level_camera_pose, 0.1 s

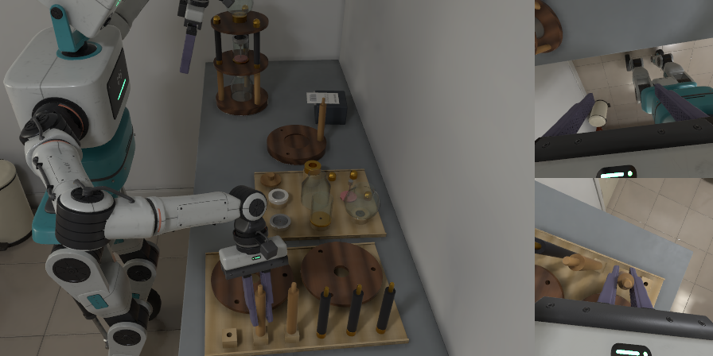R -9 884 633, 11 94 -33, -95 0 -31, 21. L -232 639 1346, -26 97 -2, 5 0 -100, 128. Base. Camera 984, 0 63 78, 100 0 0
R498721408511594467405500469021 L442660587474597498505500400128 B500500500

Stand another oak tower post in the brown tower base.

R498719408511594467405500468013
